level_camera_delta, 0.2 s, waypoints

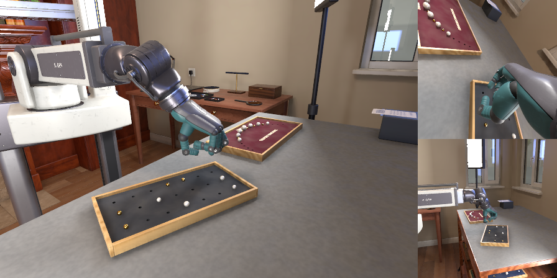R -16 233 518, -5 100 0, 100 5 4, 6, tips 18 30 104, 18 66 105, 6 36 87, -9 31 78, -18 32 70. Camera 282, -1 34 94, 100 2 0

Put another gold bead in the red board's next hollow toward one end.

R478504476500495500499t500499500i500500500m500500500r500500500l500500500
